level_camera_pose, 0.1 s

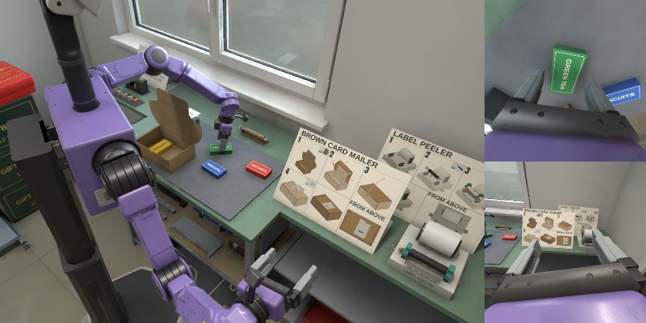R 114 659 438, 63 7 77, 76 -26 -60, 94. L -79 973 1278, -17 99 -2, 13 0 -99, 74. Base. Camera 1830, 1 65 76, 100 -1 0
R528665360563507577576474440094 L480743570483599498513500401074 B500500500

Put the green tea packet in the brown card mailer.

L480750570
